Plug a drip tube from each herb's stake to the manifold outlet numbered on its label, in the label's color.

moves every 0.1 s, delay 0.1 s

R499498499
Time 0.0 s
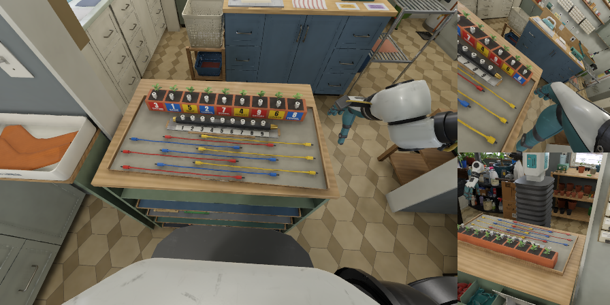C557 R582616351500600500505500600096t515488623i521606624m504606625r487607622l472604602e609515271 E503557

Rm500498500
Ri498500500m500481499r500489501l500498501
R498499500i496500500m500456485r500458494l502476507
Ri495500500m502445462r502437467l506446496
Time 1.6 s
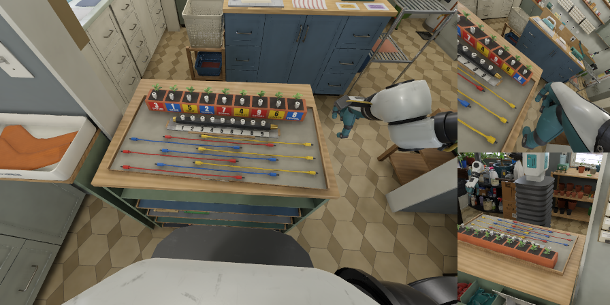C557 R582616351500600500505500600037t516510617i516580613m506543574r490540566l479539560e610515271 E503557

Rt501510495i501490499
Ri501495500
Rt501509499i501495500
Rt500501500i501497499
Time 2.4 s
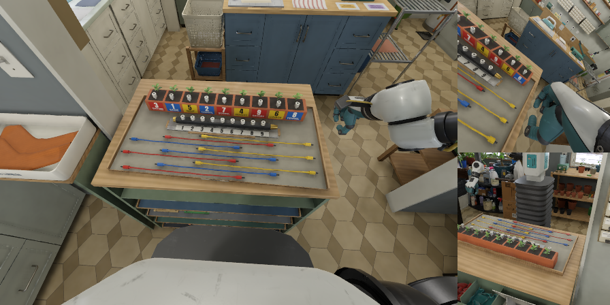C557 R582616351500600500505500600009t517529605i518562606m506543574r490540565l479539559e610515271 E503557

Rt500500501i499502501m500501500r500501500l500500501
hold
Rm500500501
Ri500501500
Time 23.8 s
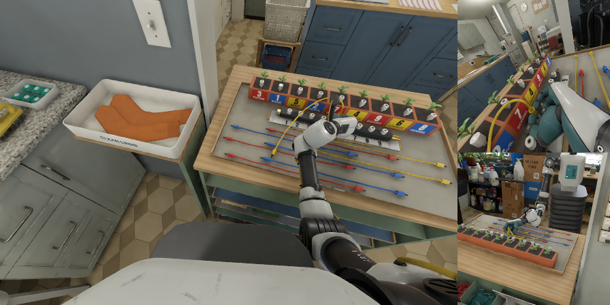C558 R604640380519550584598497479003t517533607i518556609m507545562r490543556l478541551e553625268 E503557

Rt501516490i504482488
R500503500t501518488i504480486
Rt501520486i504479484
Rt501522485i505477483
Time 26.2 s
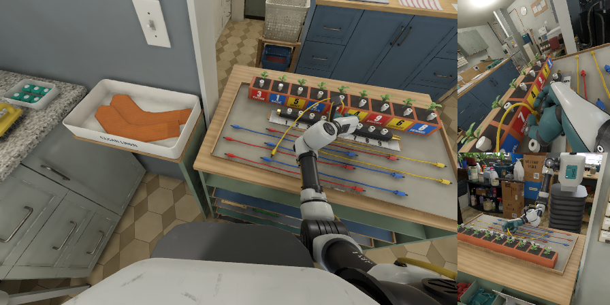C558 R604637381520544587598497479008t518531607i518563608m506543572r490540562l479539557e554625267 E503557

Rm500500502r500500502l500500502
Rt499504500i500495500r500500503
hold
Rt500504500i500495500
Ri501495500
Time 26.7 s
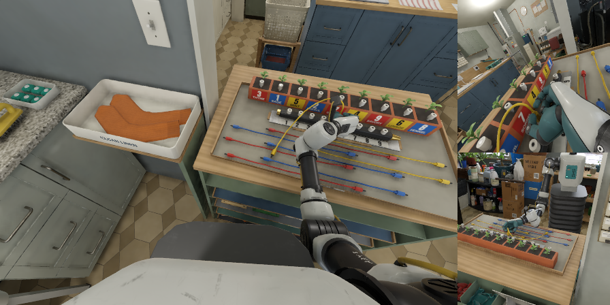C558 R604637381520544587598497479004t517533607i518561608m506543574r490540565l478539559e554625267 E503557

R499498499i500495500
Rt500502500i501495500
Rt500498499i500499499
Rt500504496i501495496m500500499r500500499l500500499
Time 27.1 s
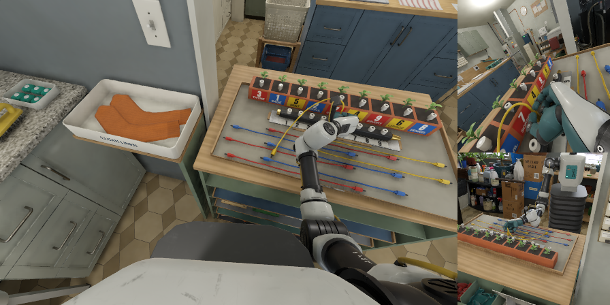C558 R604637381520544587598497479000t518536607i519555609m506543574r490540566l478539559e554625267 E503557

Rt501512493i502488493m500500497r500500497l500500497
Rt502516491i503485491l501500497
Rm500500497r500500497
R499502498t502517491m500500497r500500497l501501498
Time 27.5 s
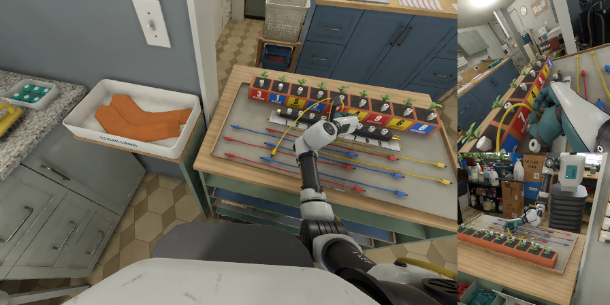C558 R604637381520544587598497479000t518535606i520554608m506543572r490540563l478540557e554625267 E503557

R498506497i503485490m500500497l500501498
R499509497m500500497r500500497l500500498
R499512498500500500500t502517490m500500497l500500498
R500514499m500500497r500501497l500501498
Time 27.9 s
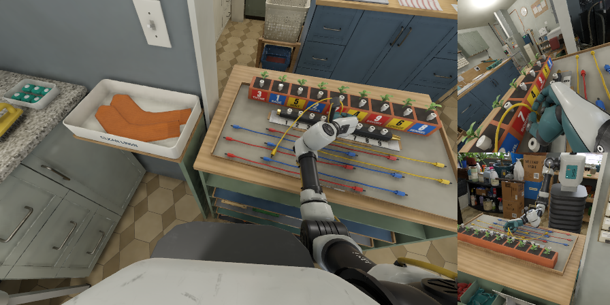C558 R604638381520543588598497479000t519536607i519554608m506543568r490540560l479540554e554625267 E503557

R499516498
R498519498m500500497l500501498
R498521498m500501498r499501498
R497521498
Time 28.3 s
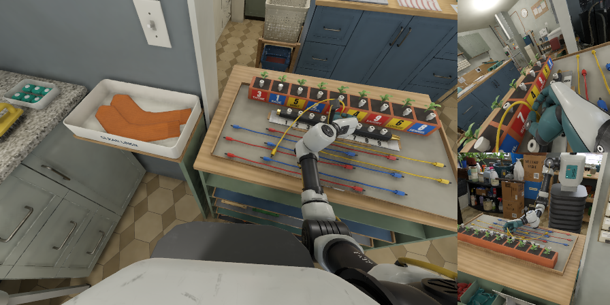C558 R605639382520542589598496479000t520537606i519554608m506543565r490541557l478541552e555625268 E503557

R497519498
R498514498
R498509498
R497505498
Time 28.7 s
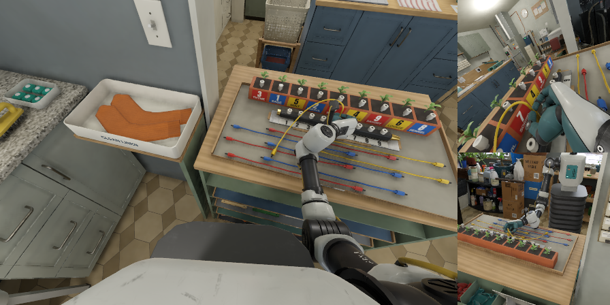C558 R605639381520542589598496480000t520537606i519553608m506544563r490542556l478542551e555625268 E503557

R497502498
hold
hold
R497500498t500515491m500501499r500501500
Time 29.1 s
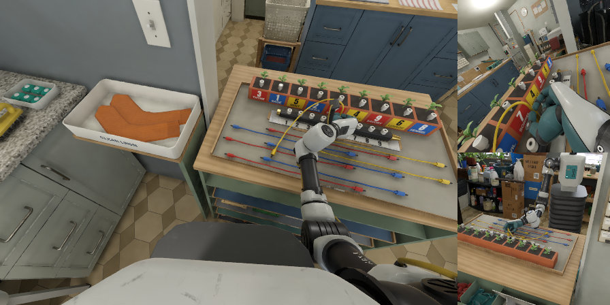C558 R604639380520543588598497479000t520537606i519554608m506544563r490542556l478542551e554625266 E503557

R497498498t499510494i502491493m500500502r500500501l500500501
R498498499t498500498i500502497m500499507r500499505l500499503
R498498498t498493501i498511499m500499506r500497506l501498507
R498496492t498491501i497512500m500499508r500499508l501498506
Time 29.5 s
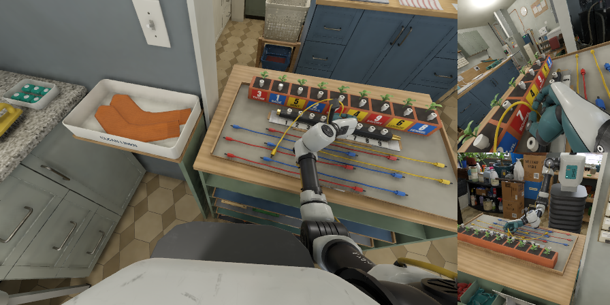C558 R604639380520544588598497479000t519536605i519555607m506544568r490541559l478541553e554625266 E503557

R496495486t499491501m500500506
R494494480499498499500t499496500i499503500m500499503l500500502
R492492475499494498500t500499500m500500501
R491491473498486496500t500501500i500499500l500500501
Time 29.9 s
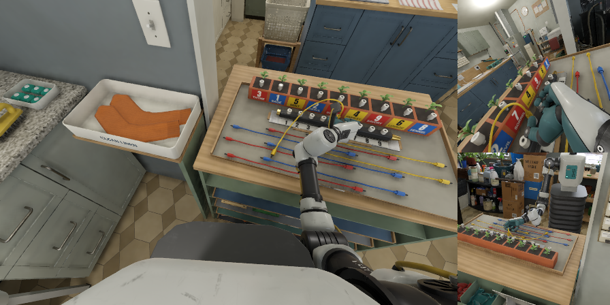C558 R602638374518544588598496482012t517527606i517566607m506543574r490540565l479539559e553627261 E503557

R489491474497479493500
R485491480496475492500
R482492486496475492500
R480493490496475492500
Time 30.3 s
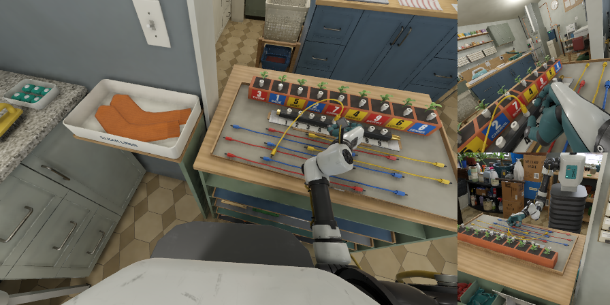C558 R596634364494548587598486514011t517528606i517565608m506543574r490540566l478539559e559630244 E503557

R480493492496475492500
R480493493496475492500
R480494494496475492500
R479495495496475492500
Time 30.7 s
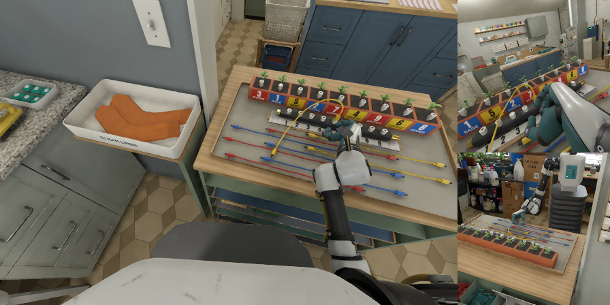C558 R587632361472554579586478545011t517528606i517565608m506543574r490540566l478539559e567629234 E503557

R478494495495475492500
R477494495495475492500
R476494495495475492500
R473493494496476492500
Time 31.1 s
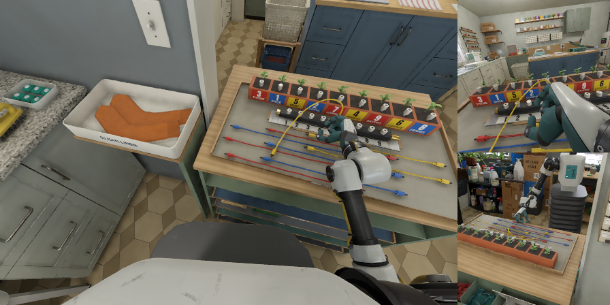C558 R577631358453563561561473575011t517528606i517565608m506543574r490540566l478539559e577625231 E503557

R474493494497479493500
R483496496497487496500
R494498499498495499500
R499499500
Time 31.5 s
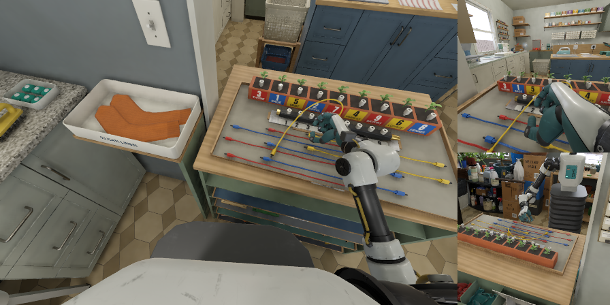C558 R567629354444571542533473590011t517528606i517565608m506543574r490540566l478539559e584621233 E503557

hold
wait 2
R499499501
hold
R499499501
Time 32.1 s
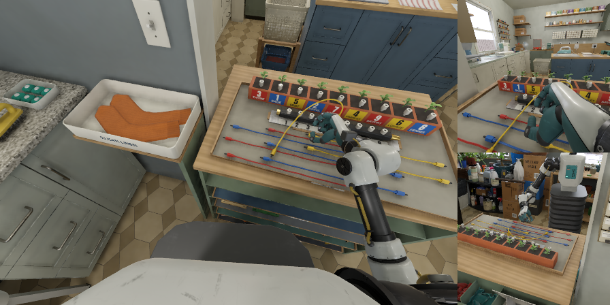C558 R567629355443571542533473590011t517528606i517565608m506543574r490540566l478539559e584621234 E503557

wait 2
R499499500
R499497500
R499489500e504492500
R499480500e503483500
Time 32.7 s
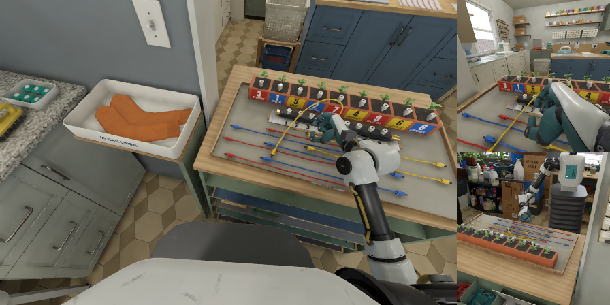C558 R567629355443571542533473590011t517528606i517565608m506543574r490540566l478539559e584621234 E503557

R499475500e502477500
R499475500e501476499
R498479500e500477499
R498484500e498479498
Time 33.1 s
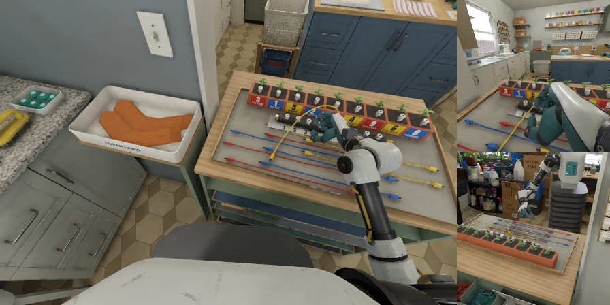C557 R568627356443571542533473590011t517528606i517565608m506543574r490540566l478539559e585621236 E503557

R499493500e499487498
hold
hold
hold
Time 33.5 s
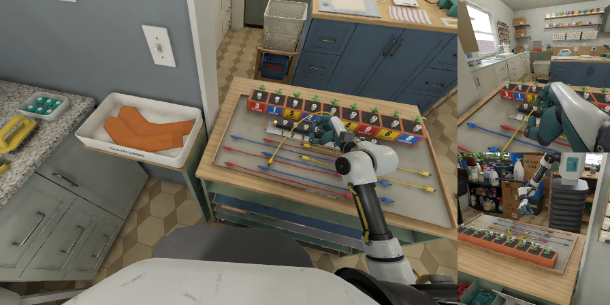C557 R568630357443571542533473590011t517528606i517565608m506543574r490540566l478539559e584622236 E503557

hold
R489506499499491497500
R480514497497481494500
R478517497496477493500
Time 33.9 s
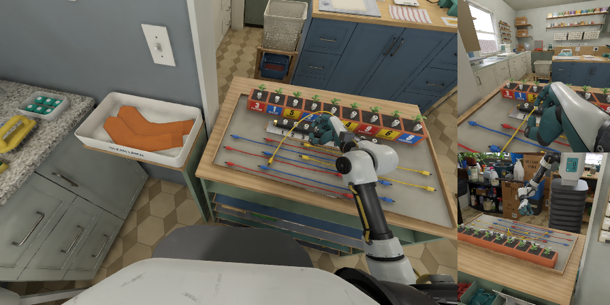C557 R566631356443572539528473592011t517528606i517565608m506543574r490540566l478539559e584622237 E503557

R479516498496475492500
R480514498496474492500
R481513498495474492500
R482513498495475492500
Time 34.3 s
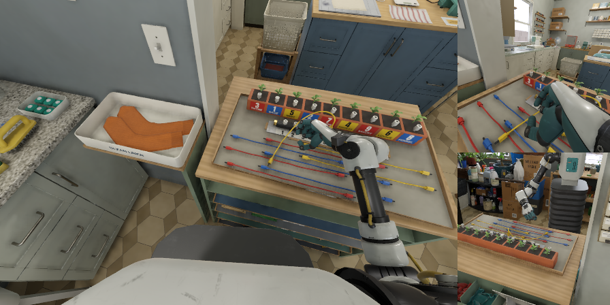C557 R557639354442580513490477597011t517528606i517565608m506543574r490540566l478539559e582622246 E503557

R482513498496475492500
R482512497496475491500
R481513497496474491500
R481514498496475492500
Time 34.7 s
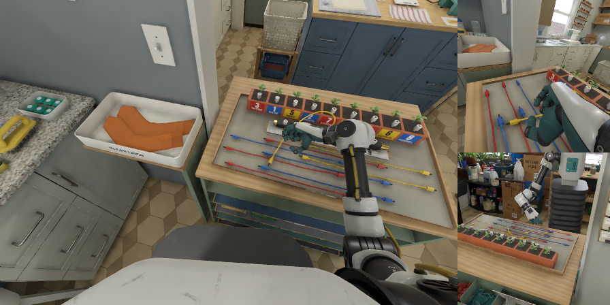C557 R551645352450586490457486589011t517528606i517565608m506543574r490540566l478539559e574622261 E503557

R481515497496475492500
R481518497496475492500
R483521497496477492500
R488521497497484494500
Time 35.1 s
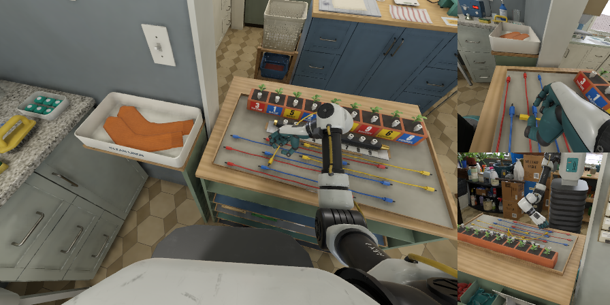C557 R543653350472590467422499563011t517528606i517565608m506543574r490540566l478539559e561620276 E503557

R494518498499492497500
R498510499500497499500
R500502499
hold
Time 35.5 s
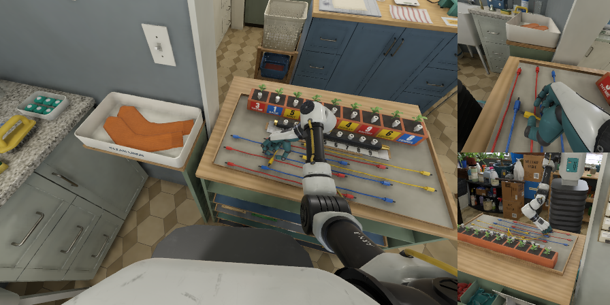C557 R540661349482590460413505550011t517528606i517565608m506543574r490540566l478539559e554617281 E503557

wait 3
R499498499
hold
hold
R499505496499500500500
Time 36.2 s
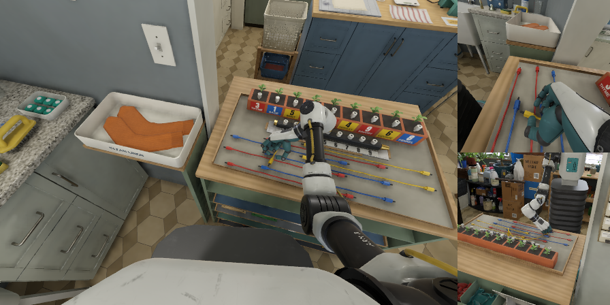C557 R540661349482590460413505550011t517528606i517565608m506543574r490540566l478539559e554617282 E503557

R498512494497500501500
R498514495
R498511498499501501500
R499507499
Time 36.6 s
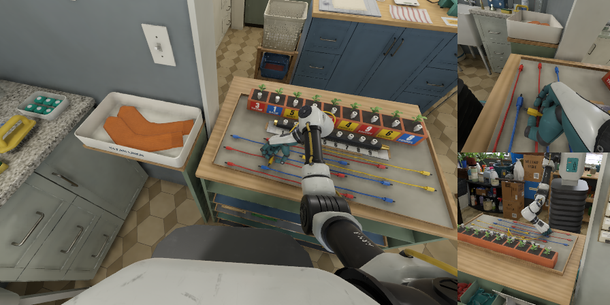C557 R540667348481589458413506550011t517528606i517565608m506543574r490540566l478539559e554617282 E503557

R499505499
Rm500501501
hold
R500502499
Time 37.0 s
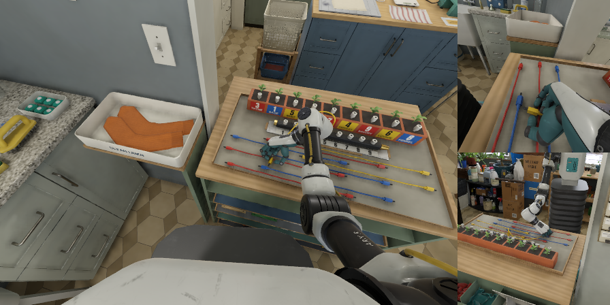C557 R540668348480589458414505550011t517528606i517565608m506543574r490540566l478539559e554617282 E503557

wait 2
R499500499498500499500
R499499499m500501502
R499499499
hold
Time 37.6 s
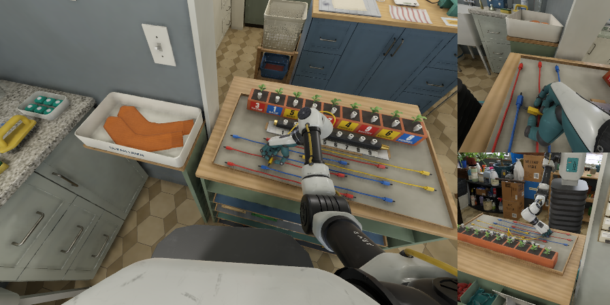C557 R540668348481589458414505550011t517529606i517565608m506543574r490540566l478539559e554617282 E503557

hold
hold
Rt500505500i500495500m500500499
hold
hold
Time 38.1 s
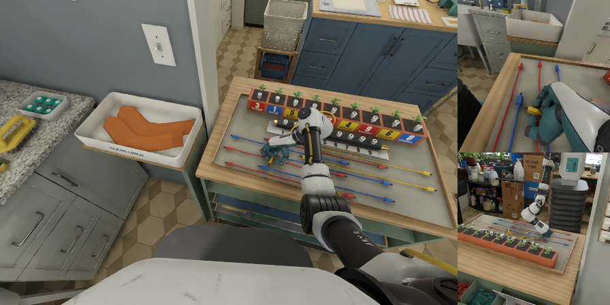C557 R540668348481588457414505550008t517531606i518563608m506544574r490540566l478539559e554617282 E503557

Ri500495500
Rt500501500i500495500
Rt500498500i501495500
Rt500499499i500499499
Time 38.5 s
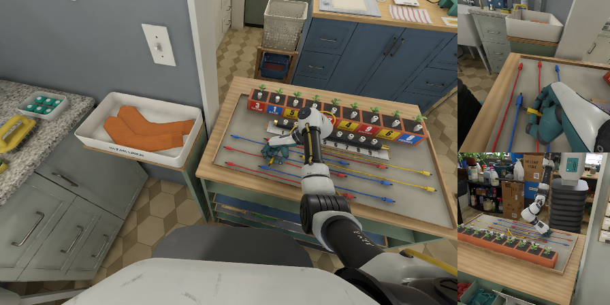C557 R540668348481588457414505550003t517533607i518558608m506543574r490540566l478539559e554617282 E503557

Rt501503498i501497498m500500498r500500498l501500499
Rt501507497i501496497m500500497r500500497l501500497
Rt501508497i501493496m500500497
R499497498m500500497r500500497l501500497
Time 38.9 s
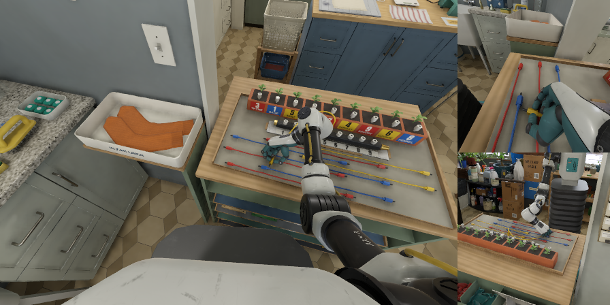C557 R540668348481588457414505550002t518533606i519558608m506544572r490540564l479539557e554617282 E503557

R500494498m500500497r500500497
R502492497t500506497i501494497m500500497l500500498
R507493495t500504498i501496498m500500497r500500497l500500498
R509497493t500503498i501497499m500500497l500501498
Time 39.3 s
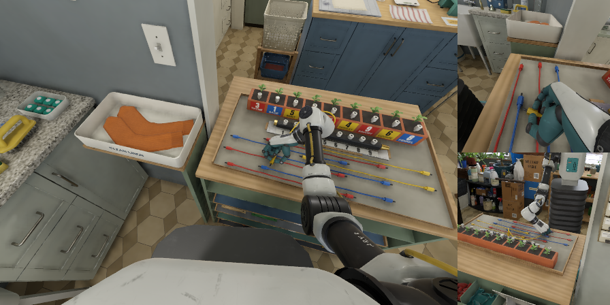C557 R541666347481588457414506550002t518533607i518557608m506544568r490540561l479539555e555617281 E503557

R508501494r500501498
R505505496m500501499l500501499
R502506498i500496498r500502500
R499504499
